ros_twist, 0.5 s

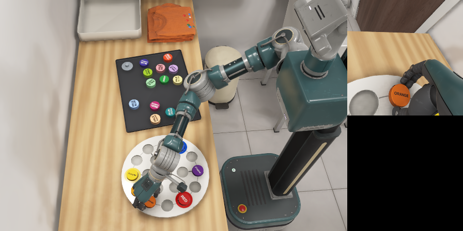R 590 197 31, 0 -1 -100, 83 56 0, 45, tips 15 15 124, 24 75 125, 6 74 125, -10 43 56, -22 42 51. Base. Camera 532 599 1232, -5 -54 -84, -99 11 -1

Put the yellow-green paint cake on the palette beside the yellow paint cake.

twist: {linear: {x: -0.008, y: -0.127, z: 0.070}, angular: {x: 0.01, y: 0.00, z: -0.14}}
gripper: {position: 0.049}
thumb: {thumb_x: 0.000, thumb_y: 0.003, thumb_z: -0.001}
index: {index_x: 0.000, index_y: 0.002, index_z: 0.000}
middle: {middle_x: 0.000, middle_y: 0.005, middle_z: 0.000}
ring: {ring_x: 0.000, ring_y: -0.005, ring_z: 0.013}
little: {little_x: 0.001, little_y: -0.004, little_z: 0.012}
cmd_vel: {linear: {x: 0.000, y: 0.000}, angular: {z: 0.000}}
